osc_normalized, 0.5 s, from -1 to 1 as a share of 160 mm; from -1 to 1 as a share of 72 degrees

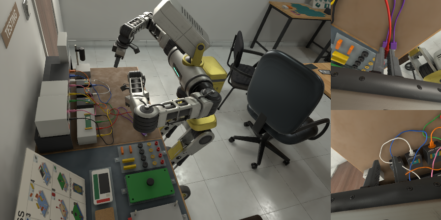R 350 -301 180, 25 -7 -97, 27 96 0, 27. L 292 50 100, -10 23 -97, -92 -40 0, 9. Base. Camera 523 797 902, -32 -65 -69, -94 30 15

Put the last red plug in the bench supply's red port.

[0.000, 0.000, 0.000, 0.000, 0.000, 0.000, 0.51, 0.317, 0.128, 0.155, 0.005, -0.001, -0.476, 1.00, 0.000, 0.000, 0.000]
